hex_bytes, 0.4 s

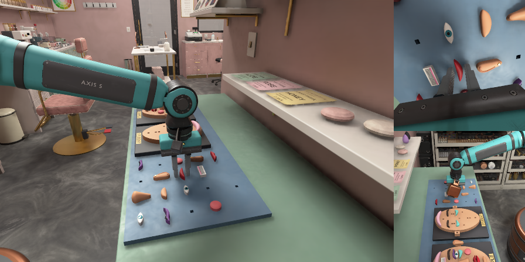R -47 391 533, 0 100 0, -98 0 -22, 23. Camera 418, 0 43 90, 100 1 0

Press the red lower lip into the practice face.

8048057FA800800800FF6
